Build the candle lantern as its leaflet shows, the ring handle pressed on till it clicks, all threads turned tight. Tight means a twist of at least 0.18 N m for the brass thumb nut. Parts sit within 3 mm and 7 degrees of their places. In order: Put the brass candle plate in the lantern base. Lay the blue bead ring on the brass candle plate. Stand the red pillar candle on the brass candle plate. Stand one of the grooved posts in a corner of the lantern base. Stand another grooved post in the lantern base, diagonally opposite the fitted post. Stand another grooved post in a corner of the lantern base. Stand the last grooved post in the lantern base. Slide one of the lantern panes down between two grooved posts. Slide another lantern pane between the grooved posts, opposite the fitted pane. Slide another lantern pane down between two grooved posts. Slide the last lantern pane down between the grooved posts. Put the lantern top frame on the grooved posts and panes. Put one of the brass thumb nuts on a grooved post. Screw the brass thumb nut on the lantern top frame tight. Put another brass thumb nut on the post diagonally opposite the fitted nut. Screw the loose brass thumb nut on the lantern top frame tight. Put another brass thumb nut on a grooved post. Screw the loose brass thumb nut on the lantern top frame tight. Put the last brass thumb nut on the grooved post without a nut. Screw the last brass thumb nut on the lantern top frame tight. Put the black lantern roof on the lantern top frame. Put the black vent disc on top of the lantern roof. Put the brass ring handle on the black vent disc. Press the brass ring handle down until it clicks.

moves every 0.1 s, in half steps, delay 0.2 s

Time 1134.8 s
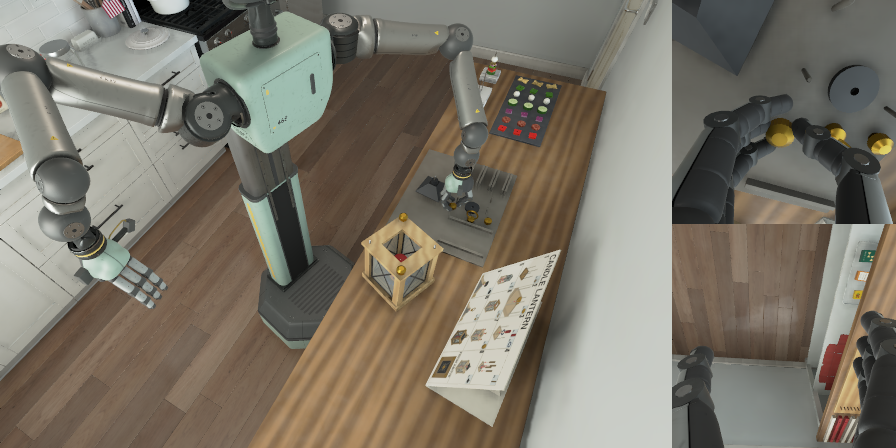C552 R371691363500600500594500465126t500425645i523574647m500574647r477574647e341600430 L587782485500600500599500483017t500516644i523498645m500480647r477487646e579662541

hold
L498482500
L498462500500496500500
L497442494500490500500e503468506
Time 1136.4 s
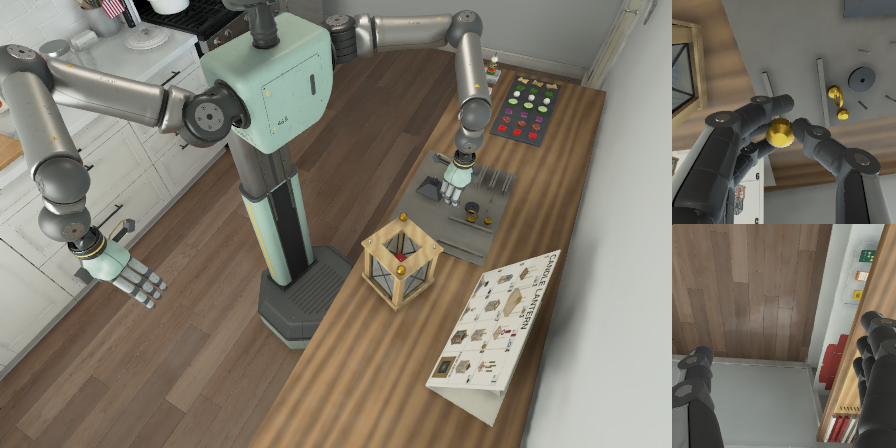C552 R371691363500600500594500465126t500425645i523574647m500574647r477574647e341600430 L577744459500600499569501572017t500516644i523499645m500480647r477487647e580647530

L474476445498434502500e488482442
L476476445498432500500e486476444
L476478445498432502500e484484442
L476482443498432502500e484494444
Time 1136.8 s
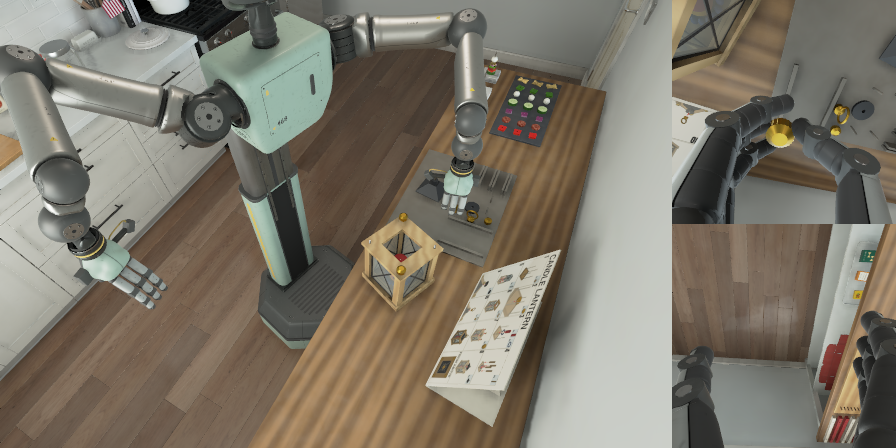C552 R371691363500600500594500465126t500425645i523574647m500574647r477574647e341600430 L571739446501600498526502597017t500516644i523499645m500480647r477487647e578640517

L476484443498434502500e480492442
L476486445498434502500e478492443
L476486443496432502500e478500445
L476490443496432502500m500510497r500503499
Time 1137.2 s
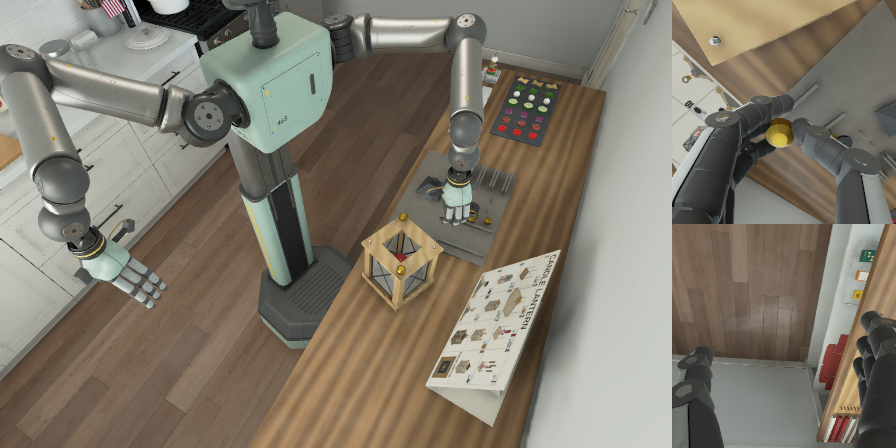C552 R371691363500600500594500465126t500425645i523574647m500574647r477574647e341600430 L566735433501600498477502597017t500516644i523499645m500480647r477487647e574637505

L476492445496434502500
L479494452498442502500e471498447
L482492460498450502500e473488455
L485494470498462500500
